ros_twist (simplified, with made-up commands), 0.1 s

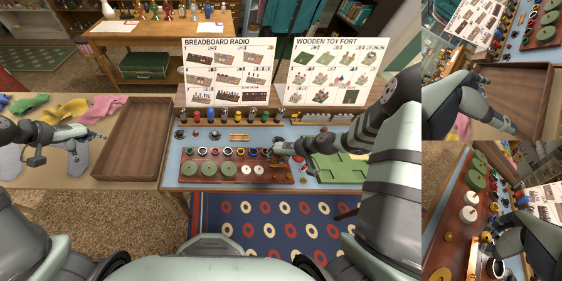R 448 -250 833, 1 1 -100, 50 87 1, 17, tips 12 24 104, 21 55 106, 5 53 105, -8 36 47. L 403 386 975, 0 0 -100, -86 50 0, 61, tips 12 11 103, 13 -89 104, 5 -36 62, -9 -34 55. Base. Camera 127 1 1397, 59 1 -80, 2 -100 0

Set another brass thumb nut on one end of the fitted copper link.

right_twist: {linear: {x: -0.004, y: 0.002, z: -0.001}, angular: {x: 0.00, y: 0.00, z: 0.00}}
right_gripper: {position: 0.002}
right_thumb: {thumb_x: 0.000, thumb_y: 0.000, thumb_z: 0.000}
right_index: {index_x: 0.000, index_y: 0.000, index_z: 0.000}
right_middle: {middle_x: 0.000, middle_y: 0.000, middle_z: 0.000}
right_ring: {ring_x: 0.000, ring_y: 0.000, ring_z: 0.000}
left_twist: {linear: {x: -0.003, y: 0.002, z: 0.001}, angular: {x: 0.00, y: 0.00, z: 0.00}}
left_gripper: {position: 0.061}
left_thumb: {thumb_x: 0.000, thumb_y: 0.000, thumb_z: 0.000}
left_index: {index_x: 0.000, index_y: 0.000, index_z: 0.000}
left_middle: {middle_x: 0.000, middle_y: 0.000, middle_z: 0.000}
left_ring: {ring_x: 0.000, ring_y: 0.000, ring_z: 0.000}
cmd_vel: {linear: {x: 0.000, y: 0.000}, angular: {z: 0.00}}
